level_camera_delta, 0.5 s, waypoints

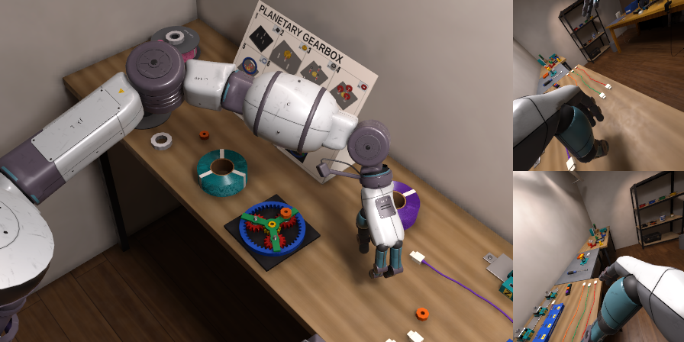R 219 869 324, 65 62 43, 54 2 -84, 119, tips 21 -14 152, 30 130 154, 6 130 155. L 246 1063 765, -2 100 0, -39 -1 92, 40, tips 22 -28 153, 34 -88 155, 9 -88 154. Base. Camera 1143, 0 72 69, 100 0 0

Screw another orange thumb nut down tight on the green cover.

R500500500500500500500t500500500m500500500 L587511419500437498499t500500500i500500500m500500500 B500500500
